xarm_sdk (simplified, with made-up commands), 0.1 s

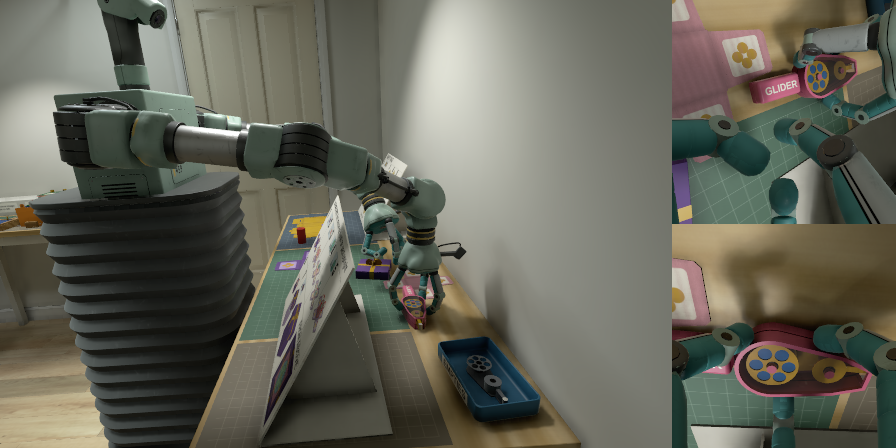R 626 -136 26, -3 1 -100, -44 -90 1, 55, tips 0 -33 146, 27 17 146, -37 21 147. L 594 -22 87, 23 -60 -77, 27 -72 64, 9, tips 0 0 147, 16 -10 108, -16 -10 108. Base. Camera 458 -858 443, -1 96 -29, 100 -1 -7
right.set_servo_cartesian([626.1, -136.0, 26.0, 179.7, 1.7, -26.2])
right.set_gripper_position(331)
right.move_thumb(0.0, -32.9, 146.2)
right.move_index(26.8, 17.1, 146.2)
right.move_middle(-36.9, 20.8, 146.7)
left.set_servo_cartesian([594.1, -21.6, 87.5, 140.1, -0.3, 21.0])
left.set_gripper_position(56)
left.move_thumb(0.0, 0.1, 147.0)
left.move_index(16.4, -9.6, 108.3)
left.move_middle(-16.3, -9.7, 108.1)
base.move(0.0, 0.0, 0.0)

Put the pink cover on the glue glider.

right.set_servo_cartesian([625.5, -135.8, 28.5, 179.6, 1.7, -26.2])
right.set_gripper_position(363)
right.move_thumb(0.0, -35.9, 146.2)
right.move_index(30.2, 19.2, 145.6)
right.move_middle(-39.3, 21.8, 146.8)
left.set_servo_cartesian([594.4, -21.8, 87.3, 140.2, -0.3, 21.0])
left.set_gripper_position(55)
left.move_index(16.4, -9.8, 108.5)
left.move_middle(-16.1, -9.7, 108.2)
